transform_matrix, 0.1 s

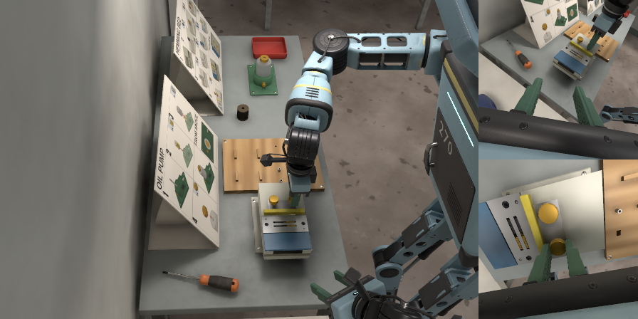R 450 -35 100, 0 1 -100, 0 -100 -1, 23. L 428 280 219, 37 -73 -58, -89 -46 0, 50. Base. Camera 667 791 1193, -5 -66 -75, -100 5 3
right matrix: 1.000 0.002 0.002 0.450 0.002 -1.000 0.011 -0.035 0.002 -0.011 -1.000 0.100; gripper: 0.023
left matrix: 0.267 -0.888 0.374 0.428 -0.511 -0.460 -0.727 0.280 0.817 0.003 -0.576 0.219; gripper: 0.050
base: 0.000 0.000 0.000

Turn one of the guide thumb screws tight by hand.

right matrix: 0.874 -0.486 -0.001 0.451 -0.486 -0.874 0.012 -0.036 -0.007 -0.010 -1.000 0.100; gripper: 0.000
left matrix: 0.268 -0.888 0.374 0.429 -0.511 -0.460 -0.726 0.280 0.817 0.004 -0.577 0.219
